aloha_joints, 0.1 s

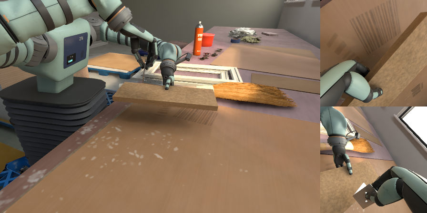R joints 72 91 -29 117 114 -89 58, 521 -283 216, 4 0 -100, 95 31 4, 0, tips 12 34 104, 16 44 105, 3 43 105. L joints 93 22 -65 69 -84 51 -53, 576 -200 103, -1 -100 5, 0 5 100, 10, tips 12 -29 104, 17 -52 104, 4 -52 105. Torso joints 141. Camera 641 -780 362, -13 87 -48, 99 16 1
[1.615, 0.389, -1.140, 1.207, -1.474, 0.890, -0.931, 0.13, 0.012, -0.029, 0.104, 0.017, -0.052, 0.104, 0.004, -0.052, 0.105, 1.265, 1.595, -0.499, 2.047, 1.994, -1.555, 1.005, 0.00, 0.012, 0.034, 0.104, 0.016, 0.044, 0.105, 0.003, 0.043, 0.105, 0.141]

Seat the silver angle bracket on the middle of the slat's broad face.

[1.632, 0.365, -1.139, 1.185, -1.475, 0.887, -0.920, 0.00, 0.014, -0.052, 0.094, 0.017, -0.037, 0.099, 0.004, -0.042, 0.101, 1.389, 1.497, -0.605, 2.051, 1.893, -1.679, 1.270, 0.00, 0.014, 0.052, 0.096, 0.016, 0.030, 0.099, 0.004, 0.037, 0.102, 0.141]
